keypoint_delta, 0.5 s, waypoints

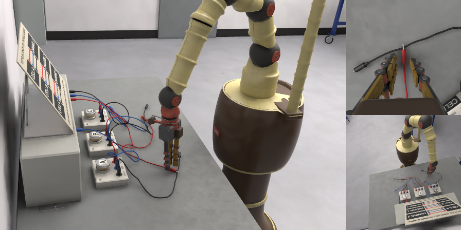R 57 882 1236, 7 100 -3, -46 0 -89, 30. Base. Camera 1736, 4 48 88, 100 -8 0

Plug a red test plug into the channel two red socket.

R499512500502500500502500500 B500501500
